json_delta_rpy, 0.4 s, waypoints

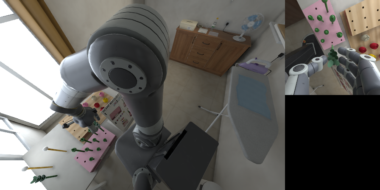R 349 189 1081, 0 0 -100, 98 -20 0, 32, tips 0 -27 175, 30 23 177, 0 28 178, -30 25 177. Base. Camera -8 107 1695, 40 -40 -82, -70 -71 0

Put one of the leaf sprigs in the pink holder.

{"arm": {"position": {"x": -0.2, "y": -0.4, "z": -32.9}, "rotation": {"roll": 0.2, "pitch": -0.4, "yaw": 0.0}, "grip": 0.11, "thumb": {"thumb_x": 0.0, "thumb_y": 2.8, "thumb_z": -0.5}, "index": {"index_x": 0.0, "index_y": -0.3, "index_z": -0.1}, "middle": {"middle_x": 0.0, "middle_y": -3.4, "middle_z": -0.9}, "ring": {"ring_x": 0.0, "ring_y": -0.3, "ring_z": -0.1}}}
